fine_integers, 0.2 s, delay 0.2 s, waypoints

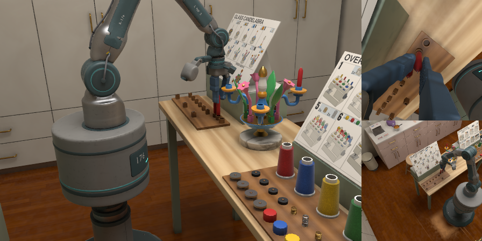R 380 287 861, 0 -1 -100, -58 -82 1, 15. Base. Camera 735 -1112 1330, -32 88 -36, 94 33 -5
37994,28688,86100,29876,-9461,-13,1470,0,0,0

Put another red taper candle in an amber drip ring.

37716,27510,89122,29770,-9507,-58,765,7,10,0
